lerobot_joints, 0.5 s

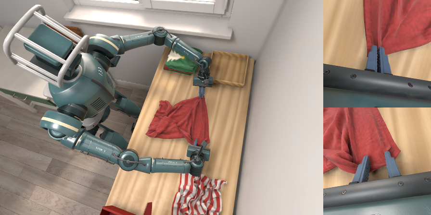R joints 68 8 -76 24 -59 71 -94, 612 -40 18, -4 74 -67, 100 5 0, 33. L joints 68 46 -81 66 -71 66 -73, 557 245 26, 5 -51 -86, -100 -10 0, 3. Torso joints 358. Base. Camera 627 -311 1045, -25 37 -89, 94 29 -14
{"right_j1.pos": 68.2, "right_j2.pos": 8.1, "right_j3.pos": -75.7, "right_j4.pos": 23.8, "right_j5.pos": -58.6, "right_j6.pos": 70.6, "right_j7.pos": -93.5, "right_grip.pos": 30, "left_j1.pos": 68.3, "left_j2.pos": 45.5, "left_j3.pos": -81.0, "left_j4.pos": 66.4, "left_j5.pos": -71.3, "left_j6.pos": 66.1, "left_j7.pos": -73.1, "left_grip.pos": 3, "t1.pos": 358.0, "forward.pos": 0.0, "left.pos": 0.0, "turn_left.pos": 0.0}

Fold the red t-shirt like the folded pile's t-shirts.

{"right_j1.pos": 68.1, "right_j2.pos": 7.0, "right_j3.pos": -75.8, "right_j4.pos": 21.5, "right_j5.pos": -58.7, "right_j6.pos": 71.2, "right_j7.pos": -94.5, "right_grip.pos": 25, "left_j1.pos": 68.4, "left_j2.pos": 45.4, "left_j3.pos": -81.0, "left_j4.pos": 66.2, "left_j5.pos": -71.3, "left_j6.pos": 66.2, "left_j7.pos": -73.2, "left_grip.pos": 3, "t1.pos": 357.7, "forward.pos": -0.1, "left.pos": 0.0, "turn_left.pos": 0.0}
